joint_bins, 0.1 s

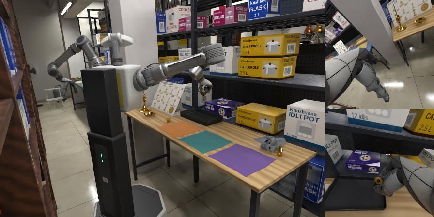R joints 93 99 -97 124 -122 55 -69, 553 -379 247, 28 30 -91, 73 -68 0, 7, tips 16 33 134, 17 64 135, 7 49 67, -11 46 60. L joints 136 75 94 102 -105 -84 -147, 100 651 270, 0 0 -100, -100 0 0, 104, tips 9 10 133, 25 -112 135, 7 -113 135, -11 -113 131. Torso joints 728. Base. Camera -915 -985 597, 79 54 -28, 55 -83 -6

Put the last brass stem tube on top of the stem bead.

129 122 131 129 129 130 127 0 128 128 128 128 128 128 128 128 128 128 128 128 128 128 128 128 128 128 128 255 128 128 128 128 128 128 128 128 128 128 128 128 128 128 128 128
